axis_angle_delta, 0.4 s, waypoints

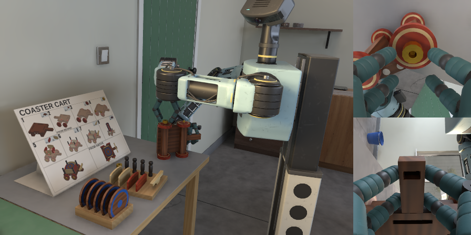R 308 -192 76, -51 86 0, 1 0 100, 19, tips 18 -18 130, 19 18 130, -19 18 130, -19 -18 130. L 419 -117 173, -1 0 -100, 100 7 -1, 33, tips 18 24 131, 19 -25 131, -19 -24 131, -19 24 131. Base. Camera 157 1051 533, 17 -94 -28, -98 -20 5

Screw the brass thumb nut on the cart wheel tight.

right position: 0.0 0.0 0.0; gripper: 0.4; thumb: 0.0 2.4 -1.1; index: 0.0 -3.8 -2.5; middle: 0.0 -3.9 -2.6; ring: 0.0 3.8 -2.5
left position: 1.5 1.0 0.1; rotation: 0.01 -0.01 1.00 57.8; gripper: 3.3; thumb: 0.0 0.0 0.0; index: 0.0 0.0 0.0; middle: 0.0 0.0 0.0; ring: 0.0 0.0 0.0
base: 0.0 0.0 0.0
